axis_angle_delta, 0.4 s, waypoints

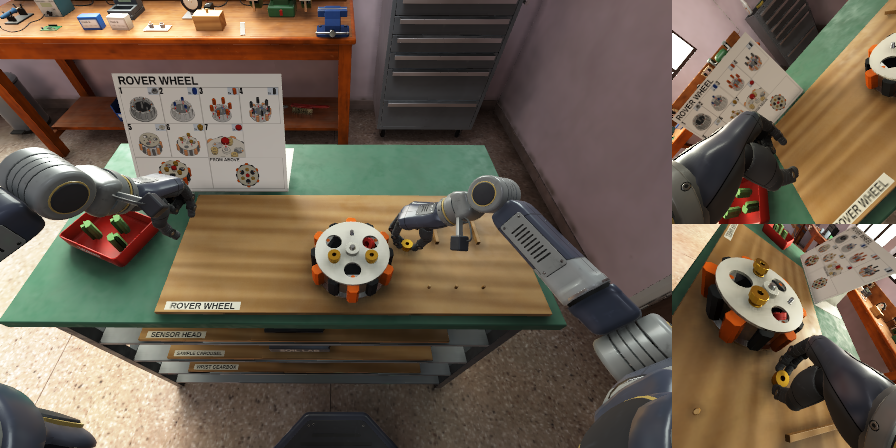R 520 -169 32, 0 1 -100, 43 90 1, 19, tips 15 29 124, 24 63 125, 6 64 125, -10 43 56, -22 41 51. L 474 295 174, 0 0 -100, -96 26 0, 23, tips 15 -20 125, 15 -73 126, 7 -44 74, -10 -40 66, -21 -39 60. Base. Head 0 52. Camera 109 1 639, 61 0 -79, 0 -100 0

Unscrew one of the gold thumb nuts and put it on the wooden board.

right position: 0.0 0.0 0.0; rotation: -0.59 -0.77 0.24 0.1; gripper: 2.8; thumb: 0.0 -0.5 0.0; index: 0.0 0.5 0.0; middle: 0.0 0.5 0.0; ring: 0.0 0.0 0.0; little: 0.1 -0.1 0.1
left position: 0.0 0.0 0.0; rotation: 0.61 -0.69 -0.39 0.1; gripper: 2.3; thumb: 0.0 0.0 0.0; index: 0.0 0.0 0.0; middle: 0.0 0.1 0.0; ring: 0.0 0.0 0.0; little: 0.1 0.0 0.0
base: 0.0 0.0 0.0
head: 0.9 -0.4
